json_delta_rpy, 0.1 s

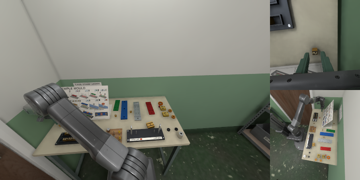R 445 561 35, 0 0 -100, 2 100 0, 28. Base. Camera -80 -3 678, 83 -6 -56, -7 -100 0

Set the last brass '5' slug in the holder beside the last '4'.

{"arm": {"position": {"x": -0.3, "y": -0.6, "z": -3.7}}}
